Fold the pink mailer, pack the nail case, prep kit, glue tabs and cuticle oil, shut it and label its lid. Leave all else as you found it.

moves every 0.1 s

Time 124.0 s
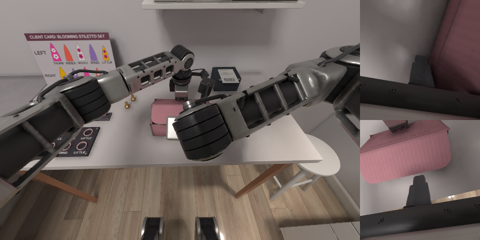C550 R502578312501581559600500498000e569535307 L498605363501599514498514401000e446549306 E500550

R486470516475500500500e504462500 Le499501500
R488480526475500500500e505484499 Le499501500
R489491530476499501500
R493498521485499501500
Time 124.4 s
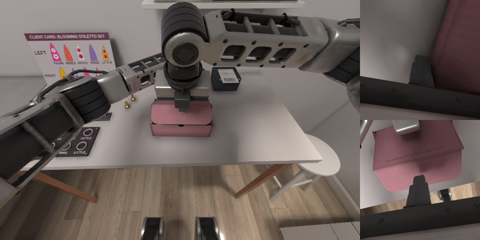C550 R497570323500596528600500498000e569525307 L498605363501599514498514401000e445549306 E500550

hold
hold
hold
R502516494500500499500
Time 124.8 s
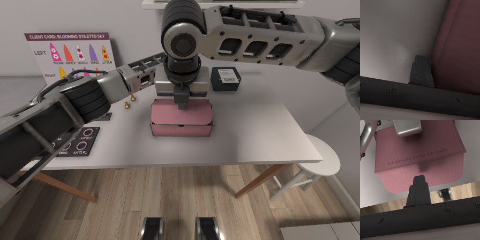C550 R497570323500596526600500498000e569525307 L498605363501599514498514401000e445549306 E500550

R502529489
R501527492
R501516499
R501512503
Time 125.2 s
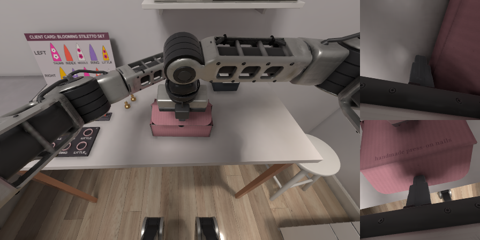C550 R498580321501596526600500499000e569531307 L498606363501599514498514401000e445549306 E500550

R501513505
R500512507
R500511508
R500509509499500500500
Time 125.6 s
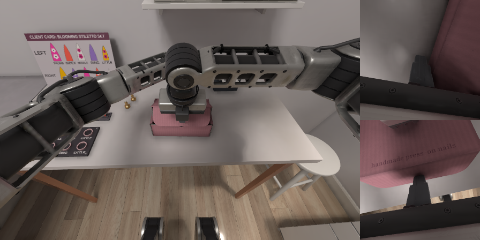C550 R498585323501597526600499499000e570533307 L498606364501599514498514401000e445549306 E500550

R500506510498500500500
R500504509497500500500
R500503507496500500500 L501501499
R500502504496500500500 L501503498
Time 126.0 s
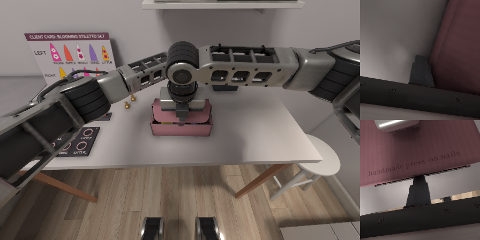C550 R498587326501598521600499499000e569534307 L498606364501599514499514401000e445549306 E500550

R500502503 L501505498500499500500
R500505501498500500500 L501507498
R500508499 L501510499
R500510498499501500500 L501511499
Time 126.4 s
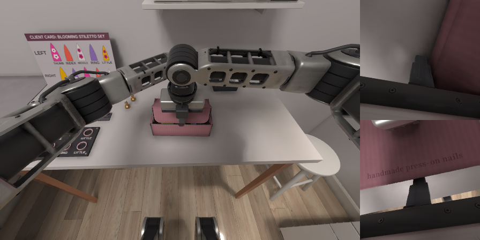C550 R498589325501598518600499499000e569536307 L498607364501599513499513401000e446549306 E500550

R500509498 L501511499
R500505500 L500509499
hold
hold
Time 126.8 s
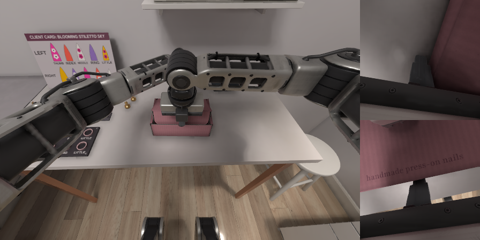C550 R498591325501599517600499498000e569537307 L498608364501599513499513401000e447549306 E500550

hold
R500496491e503495500 L500506502504500500500
R504492482502498499510 L500507505507500500500
R523488485508491493507 L500506506510499500500
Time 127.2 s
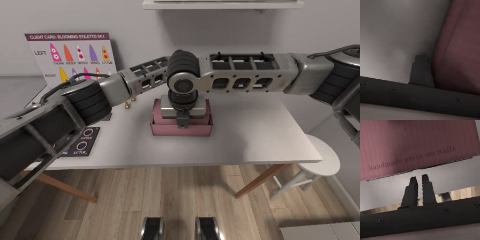C550 R499589320502598520600498501010e570536307 L498608365501598518499518402000e446550306 E500550

R545487495515483485500 L500505508512499500500
R556488503519479481505 L500505508513500500500
R557490509519478480509e533478487 L500504508512500500500
R555493518519477480500 L500504506509500500500
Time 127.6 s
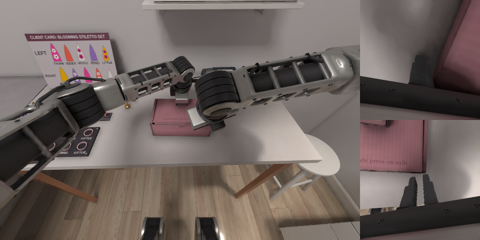C550 R522585322517586549591468526013e582528303 L498609368500594533499533406000e442552305 E500550

R551497526519477480504 L500504505507500500500
R544501535520478480500
R537503543521478480505
R530506549521478480500e521497485
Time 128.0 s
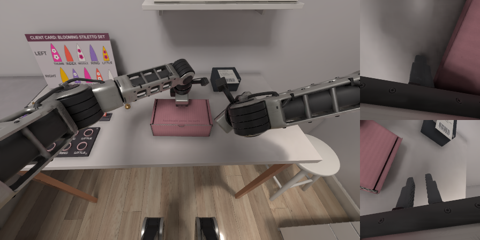C550 R540585338518562577566434538022e597525294 L498609368500593537499537407000e440553305 E500550

R525508552521477480504e517506486
R520509553521477481500e520521483 Le499503499
R518509552521478481500e519530481
R517510552522478481500e514531484
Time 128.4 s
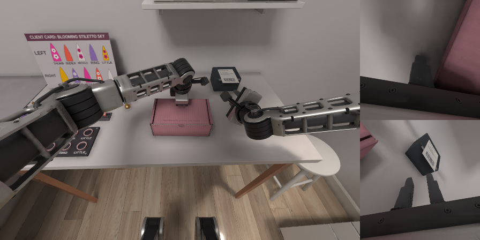C550 R549588360503532595531410529026e604531288 L498609368500593536499536407000e440553305 E500550

R516510552522478481500e506525491 Le498498500
R515511552521478481500e497519500
R512511548519479482500e489516508
R507509530511487488500e490511508
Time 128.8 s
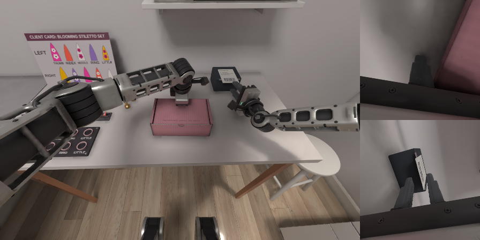C550 R555593379478506597499400506026e604540287 L498609368500593536499536407000e440551305 E500550

hold
R499500502
R499500501500500501500
hold
hold
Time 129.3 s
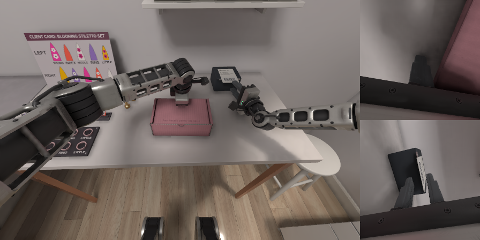C550 R555593381476505597498400505026e603541288 L498609368500593537499537407000e440551305 E500550

hold
hold
R500501515500500500496 L499497499496500500500
R499501526500500500492 L499490496490500500500
R499500522 L500474495487500500500
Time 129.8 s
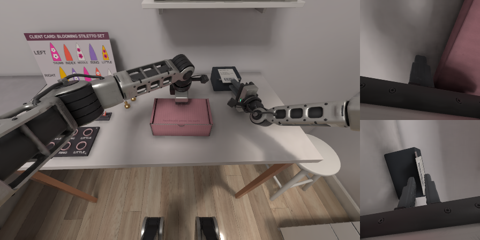C550 R555593385476505597498400505018e600542290 L498608368500595532499532405000e442550306 E500550

R500499510500500500482 L500461493487500500500
R500499503 L501456492489500500500
R500500501 L501458490491500500500
R500494500 L503461488493500500500
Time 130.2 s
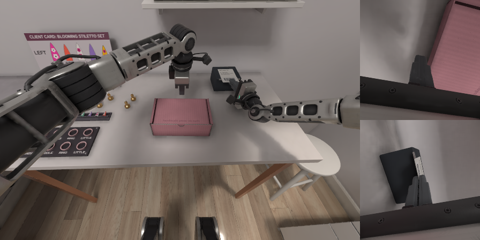C550 R554593389476505597499400504000e599542291 L498590364501599513499513401000e445541308 E500550

R500485499 L507462486495500500500
R500472495e511480494 L511463484497500500500
R500465492 L512466484498500500500
R500475494 L507479490
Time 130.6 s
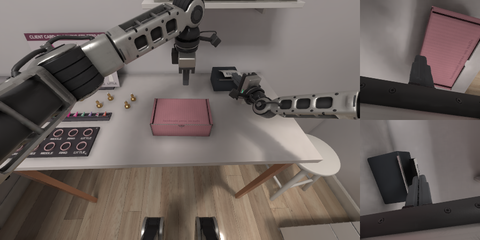C550 R554583387476505597498400505000e603536289 L502574357501600508499508400000e447534308 E500550

R500491498 L502493496499500501500
hold
hold
hold
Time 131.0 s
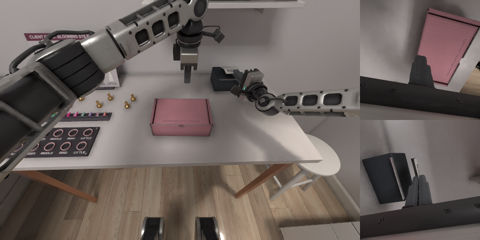C550 R554580386476505597498400505000e604535288 L502572356500600507499507400000e447533308 E500550

hold
L501501501
hold
L501501500
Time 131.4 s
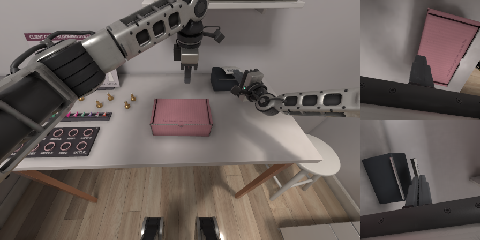C550 R554580386476505597498400505000e604535288 L503572357500600507499507400000e448533308 E500550

hold
hold
R486497486
R471494472500501500500
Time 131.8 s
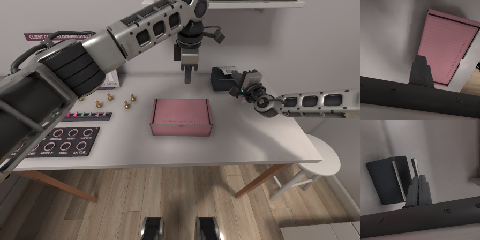C550 R550579382476505597498400505000e604534287 L503573356500600507499507400000e448533308 E500550

R465493465e499494502 L500500499500500499500
R465495465500501500500 Le498497501
R465497465
R465498465500501500500
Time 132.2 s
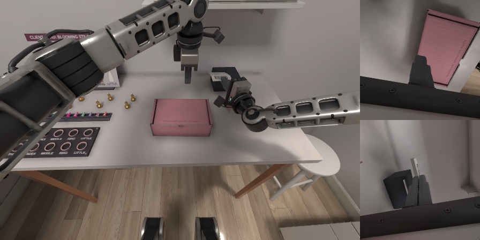C550 R536578367478505597498400505000e603533289 L503573356501600507499507400000e447533308 E500550

R465500465
R465500465500501500500
R465500465
R465501465e475513516
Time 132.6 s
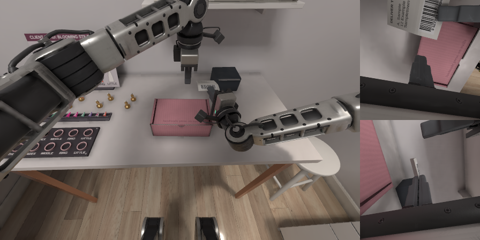C550 R521578352479505598498400505000e596538294 L503573356501600507499507400000e447533308 E500550

R465502465500501500500
R465504465 L500502500
R465506466 L500515497
R468507468 L500528495
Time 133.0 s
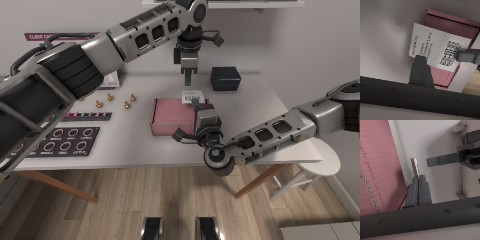C550 R506579337480506598498400505000e583546300 L503577355501600507499507400000e447534308 E500550

R480505480 L499522496
R493502493 L500508499
hold
hold
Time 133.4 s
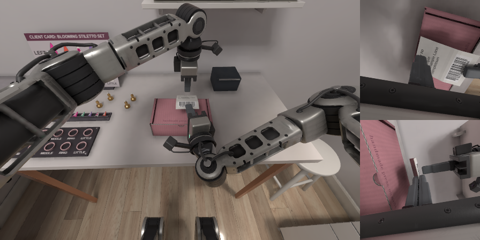C550 R503580334480505598498400505000e577551301 L503581355501600507499507400000e445537308 E500550

R501510499500501500500 L500508498499500500500
R502519496500502500500e500520492 L500517496499500501500
R501521495e503525488 L500522496
R501517496 L500522497
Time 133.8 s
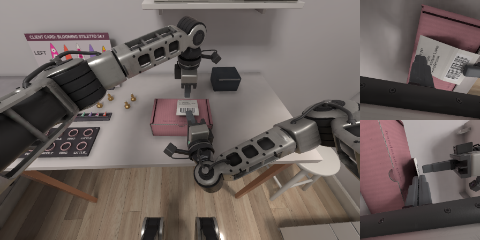C550 R503587332482505598498400505000e578558298 L503588354500600507499507400000e445541308 E500550

R501513497 L499520497
R500510498 L500516498
R500506499 L500510499
L500506500
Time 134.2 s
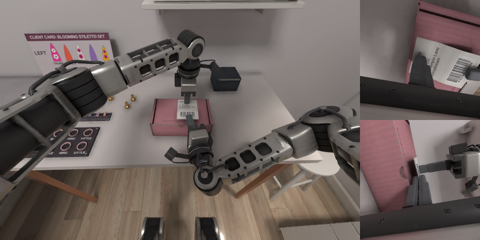C550 R503591332482505598498400505000e577561297 L503594353500600507499507400000e445544307 E500550

L500503501
R500501500500500500500
hold
hold
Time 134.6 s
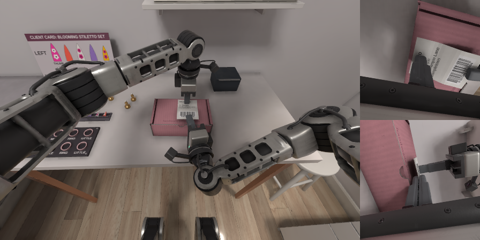C550 R504591332482505598499400505000e577561297 L503594353500600506499506400000e445545307 E500550

R500499499500500500510
R500497497500500500509
R499496491e502507496
R499497484e504514491
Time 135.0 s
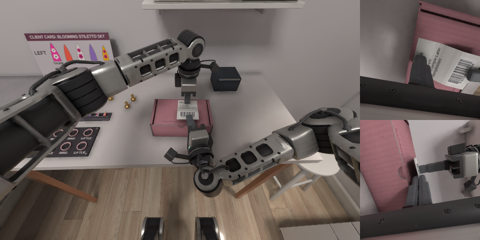C550 R503590330482505598499400505002e578561296 L503594352500600506498506400000e445544307 E500550

R499498477e504519487
R502498476500499500500e508518485 L499501501
R510495475500492500500e528507480 L499496499
R518492474501484500500e547489478 L499490495
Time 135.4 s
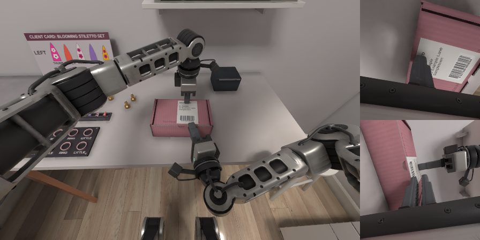C550 R506588319474506597498400505009e584568289 L503593352500600506499506400000e445544307 E500550

R520494478501480500500e552475479 L500491480
R518499483500480500500e549471476 L500497468
R517501486500481500500e547472469 L499506475
R516501486500483500500e541475466 L500510489
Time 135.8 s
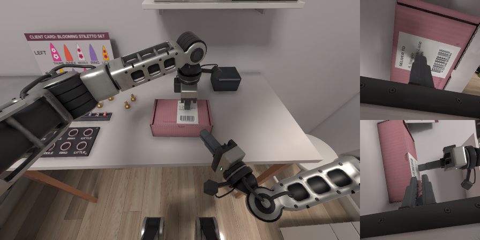C550 R514588312448505586497400504009e605557279 L503592343500600507499507400000e439546307 E500550

R510501491500489500500 L500509498
R503501497500495500540
R500501500500499500540 L499495499
R500500501500500500534 L500489495
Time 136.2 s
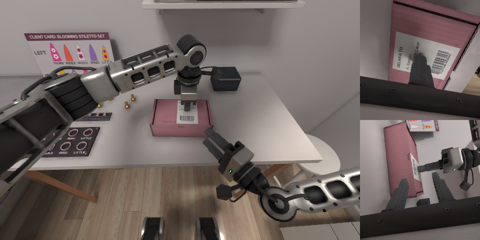C550 R516588310443505582496400504050e611552273 L503592342500600507499507400000e439547306 E500550

R500500500 L500491481
L500498469
L500506475
L500511490
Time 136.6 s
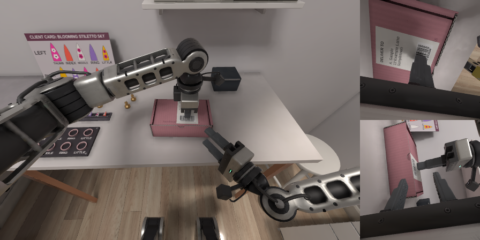C550 R516588310442505582496400504050e611552273 L503592333500600507499507400000e436549306 E500550

L500509499
L500503500
L500489500
L498477500500500500515
